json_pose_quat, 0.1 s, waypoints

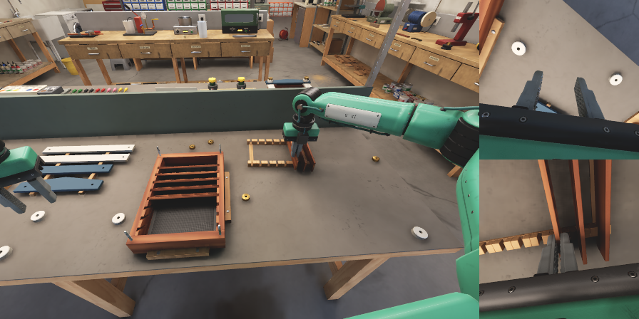R 660 -318 58, 0 -1 -100, -18 -98 1, 5. L 470 379 183, 0 -1 -100, -33 94 -1, 45. Base. Head -10 42. Camera 138 -14 542, 73 -13 -67, -17 -98 0
{"right": {"position": [0.660, -0.318, 0.058], "rotation": [0.004, 0.996, -0.091, 0.002], "gripper": 0.005}, "left": {"position": [0.470, 0.379, 0.183], "rotation": [0.002, 0.169, -0.986, 0.005], "gripper": 0.045}, "base": [0.000, 0.000, 0.000], "head": [-0.174, 0.734]}

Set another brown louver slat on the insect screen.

{"right": {"position": [0.652, -0.306, 0.121], "rotation": [0.005, 0.996, -0.092, 0.006], "gripper": 0.000}, "left": {"position": [0.469, 0.380, 0.183]}, "head": [-0.163, 0.734]}
